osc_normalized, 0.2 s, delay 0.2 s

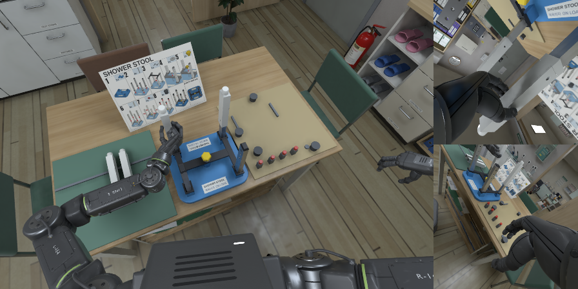R 314 -586 1041, 0 0 -100, 74 67 -1, 52, tips 12 7 104, 20 72 106, 5 72 105, -9 34 56, -18 32 50. L 568 106 1018, 96 27 6, -27 96 3, 26, tips 13 -19 105, 20 -58 105, 5 -57 106, -8 -36 47, -18 -35 43. Base. Camera 131 -10 1683, 46 -6 -88, -10 -99 2

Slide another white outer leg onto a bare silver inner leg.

[0.000, 0.000, 0.000, 0.000, 0.000, 0.000, -0.28, 0.000, 0.000, 0.000, 0.000, 0.000, 0.000, 0.000, 0.000, 0.000, 0.000, 0.000, 0.000, 0.000, 0.000, 0.000, -0.078, -0.023, 0.123, 0.000, 0.000, 0.000, -0.04, -0.003, 0.018, 0.000, 0.000, -0.018, 0.000, 0.000, -0.021, -0.003, 0.000, 0.010, 0.024, -0.003, 0.005, 0.019, 0.000, 0.000, 0.000]
